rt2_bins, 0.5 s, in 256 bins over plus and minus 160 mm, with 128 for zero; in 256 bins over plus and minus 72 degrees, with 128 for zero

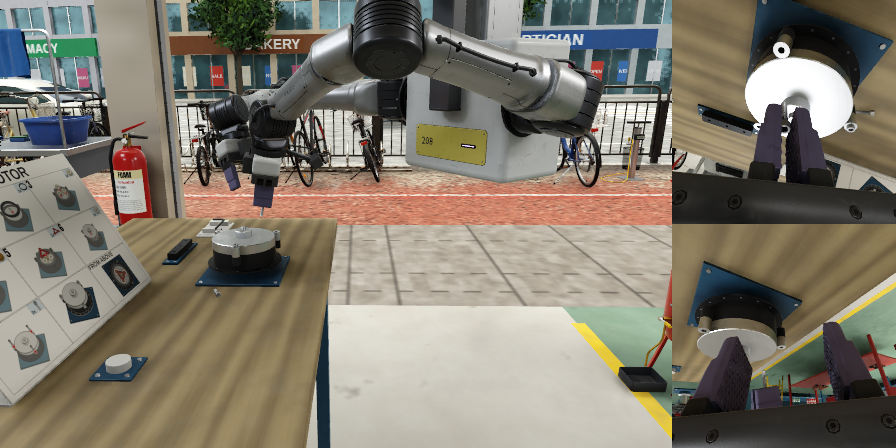R 420 -326 163, -5 39 -92, -99 -13 0, 60. L 456 -162 157, 6 -23 -97, 49 85 -17, 8. Base. Camera 886 799 399, -52 -81 -27, -84 54 -1

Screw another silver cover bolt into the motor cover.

0 128 128 128 128 128 128 91 106 121 110 149 134 166 255 128 128 128
